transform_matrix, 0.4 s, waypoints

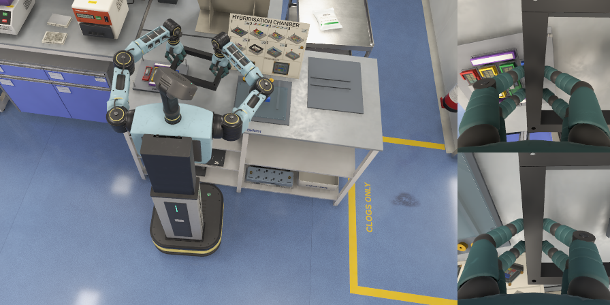R 527 -159 118, -1 0 -100, 26 97 0, 18, tips 19 -17 130, 19 17 130, -19 17 130, -19 -17 131. L 591 79 118, -1 0 -100, -26 -97 0, 18, tips 19 17 131, 19 -16 131, -19 -16 131, -19 18 131. Base. Camera -797 -245 1660, 48 1 -88, 6 -100 3
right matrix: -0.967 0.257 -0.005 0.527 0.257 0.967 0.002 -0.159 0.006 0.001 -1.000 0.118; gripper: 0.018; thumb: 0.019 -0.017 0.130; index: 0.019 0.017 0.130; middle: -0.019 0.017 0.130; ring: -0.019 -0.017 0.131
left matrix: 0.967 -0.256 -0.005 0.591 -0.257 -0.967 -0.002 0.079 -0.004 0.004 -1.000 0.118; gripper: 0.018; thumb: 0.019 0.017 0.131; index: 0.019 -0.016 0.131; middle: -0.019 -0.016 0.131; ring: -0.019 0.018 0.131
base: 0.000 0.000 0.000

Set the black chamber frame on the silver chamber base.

right matrix: -0.966 0.257 -0.001 0.526 0.257 0.966 -0.002 -0.159 0.000 -0.002 -1.000 0.120; gripper: 0.003; thumb: 0.019 0.001 0.123; index: 0.019 -0.010 0.118; middle: -0.019 -0.010 0.117; ring: -0.019 0.009 0.117
left matrix: 0.966 -0.257 -0.004 0.589 -0.257 -0.966 -0.004 0.078 -0.003 0.005 -1.000 0.120; gripper: 0.003; thumb: 0.019 -0.002 0.124; index: 0.019 0.012 0.116; middle: -0.019 0.011 0.116; ring: -0.019 -0.010 0.117
base: 0.000 0.091 0.156
